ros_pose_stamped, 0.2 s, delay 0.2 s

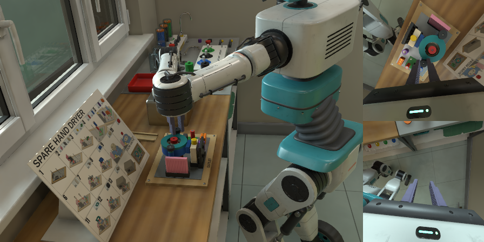R 330 -342 211, 0 0 -100, 26 -96 0, 40. L 299 350 111, -1 0 -100, 26 96 0, 22. Base. Camera -515 1074 764, 64 -59 -50, -71 -70 -8
right_pose: {position: {x: 0.3298, y: -0.3417, z: 0.2110}, orientation: {x: -0.991, y: -0.133, z: -0.002, w: 0.001}}
right_gripper: {position: 0.0403}
left_pose: {position: {x: 0.2992, y: 0.3505, z: 0.1111}, orientation: {x: -0.133, y: -0.991, z: 0.000, w: 0.004}}
left_gripper: {position: 0.0222}
base: {forward: 0.0000, left: 0.0000, turn_left: 0.000}

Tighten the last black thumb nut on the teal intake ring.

right_pose: {position: {x: 0.3301, y: -0.3415, z: 0.2111}, orientation: {x: -0.991, y: -0.133, z: -0.002, w: 0.000}}
left_pose: {position: {x: 0.3008, y: 0.3520, z: 0.1101}, orientation: {x: -0.245, y: -0.969, z: 0.000, w: 0.000}}
left_gripper: {position: 0.0141}
